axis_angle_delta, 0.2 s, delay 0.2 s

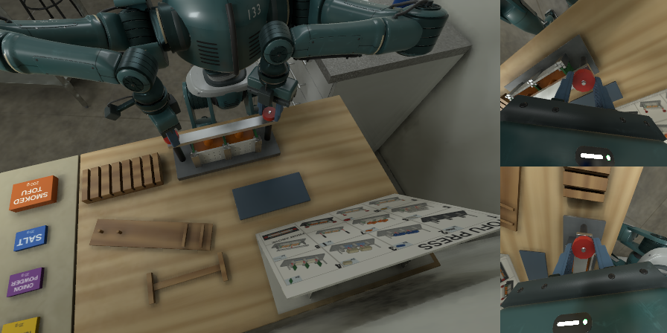R 293 -213 144, 1 -1 -100, -94 -35 -1, 37. L 294 56 145, 1 0 -100, 69 72 1, 37. Base. Camera 692 -110 669, -44 12 -89, 28 96 -1

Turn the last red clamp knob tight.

right position: 0.0 0.0 0.0; rotation: 0.03 0.00 -1.00 13.9; gripper: 5.2
left position: 0.0 0.0 0.0; rotation: 0.04 0.00 -1.00 13.6; gripper: 5.1
base: 0.0 0.0 0.0
